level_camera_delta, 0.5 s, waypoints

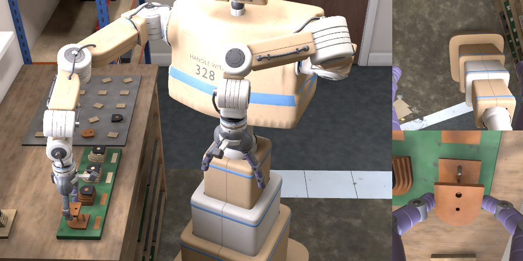R -395 1144 1127, -2 100 0, -4 0 -100, 48, tips 0 -32 146, 0 33 147. L 59 899 985, 0 100 0, -89 0 46, 126, tips 0 75 146, 0 -74 147. Base. Camera 2022, -2 61 79, 100 3 0

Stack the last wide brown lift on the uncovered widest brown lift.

R517513500500500502485t500507499i500491498 L500500500 B500500500
